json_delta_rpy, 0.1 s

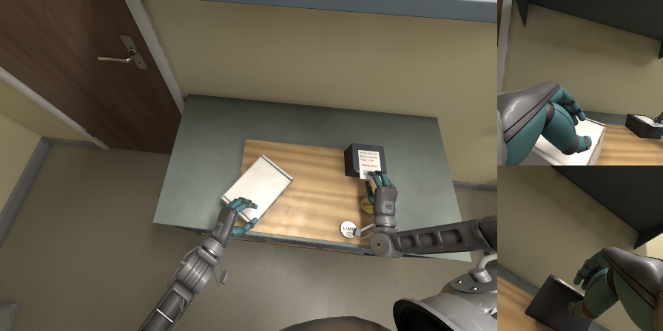R 278 -509 88, 75 -37 -55, 48 -26 84, 29, tips 16 25 125, 24 69 125, 6 68 125, -10 40 66. L 305 -70 158, 6 -83 -55, -86 23 -44, 27, tips 15 -25 124, 21 -67 125, 4 -67 125, -12 -68 122. Base. Camera 213 -20 816, 34 -13 -93, -36 -93 0

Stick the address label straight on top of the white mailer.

{"right": {"position": {"x": 2.4, "y": -1.1, "z": -0.1}, "rotation": {"roll": -0.5, "pitch": 0.2, "yaw": 0.0}}, "left": {"position": {"x": -0.8, "y": 16.5, "z": 2.5}, "rotation": {"roll": -0.9, "pitch": 0.1, "yaw": -2.1}, "grip": 0.22, "thumb": {"thumb_x": -1.0, "thumb_y": 9.2, "thumb_z": 2.0}, "index": {"index_x": 0.2, "index_y": -3.9, "index_z": 1.0}, "middle": {"middle_x": 0.2, "middle_y": -1.5, "middle_z": 1.0}}}
